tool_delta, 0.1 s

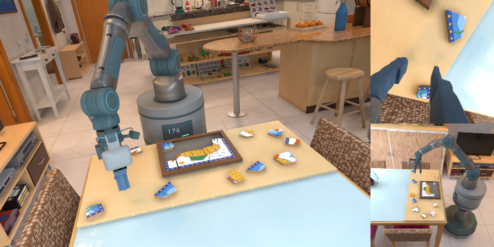R -235 481 630, 7 98 -16, 38 -18 -91, 54. Base. Camera 1295, -5 43 90, 99 11 0

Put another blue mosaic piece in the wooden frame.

R441517507499501491500 B500500500
